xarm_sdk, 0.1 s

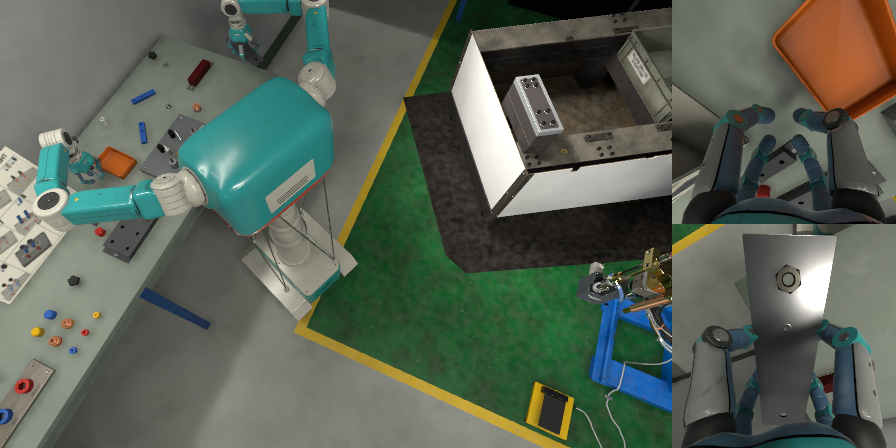R 494 -301 140, -1 0 -100, 72 70 -1, 53, tips 0 -35 122, 34 0 122, 0 32 122, -31 0 122. L 499 425 58, 0 -1 -100, 40 -92 1, 30, tips 0 22 123, 22 0 124, 0 -22 123, -21 0 123. Base. Camera -645 306 1298, 29 -27 -92, -70 -71 -1
right.set_servo_cartesian([494.2, -301.0, 140.2, -179.6, -0.4, 134.2])
right.set_gripper_position(359)
right.move_thumb(0.0, -34.5, 122.5)
right.move_index(33.5, 0.0, 122.1)
right.move_middle(0.0, 32.1, 122.5)
right.move_ring(-31.2, 0.0, 122.5)
left.set_servo_cartesian([499.5, 424.7, 58.1, 179.5, 0.1, 23.3])
left.set_gripper_position(202)
left.move_thumb(0.0, 21.7, 123.1)
left.move_index(21.6, 0.0, 123.5)
left.move_middle(0.0, -21.6, 122.9)
left.move_ring(-21.5, 0.0, 123.2)
base.move(0.0, 0.0, 0.0)

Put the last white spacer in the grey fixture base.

right.set_servo_cartesian([494.5, -300.9, 140.2, -179.6, -0.5, 134.3])
right.set_gripper_position(255)
right.move_thumb(0.0, -29.3, 121.5)
right.move_index(27.6, -3.0, 121.1)
right.move_middle(3.0, 29.1, 121.4)
right.move_ring(-29.5, -3.0, 122.1)
left.set_servo_cartesian([499.5, 424.8, 57.9, 179.6, 0.2, 23.4])
left.set_gripper_position(204)
left.move_thumb(0.0, 21.7, 123.4)
left.move_index(21.9, 0.0, 123.6)
left.move_middle(0.0, -21.8, 123.7)
left.move_ring(-21.3, 0.0, 123.5)
base.move(25.0, 4.3, -6.5)
